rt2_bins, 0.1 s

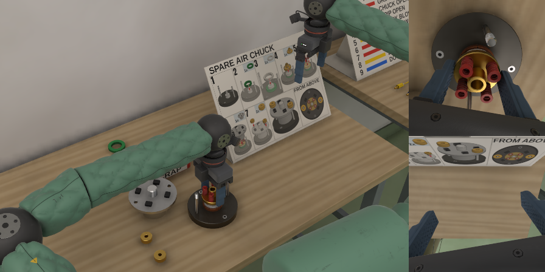R 532 -681 244, 0 0 -100, 0 -100 0, 110. L 534 -252 62, 0 1 -100, -97 24 1, 58. Camera -40 418 986, 52 -57 -64, -75 -67 -1

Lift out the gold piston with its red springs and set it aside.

0 128 128 128 128 128 128 0 128 129 140 128 128 128 138
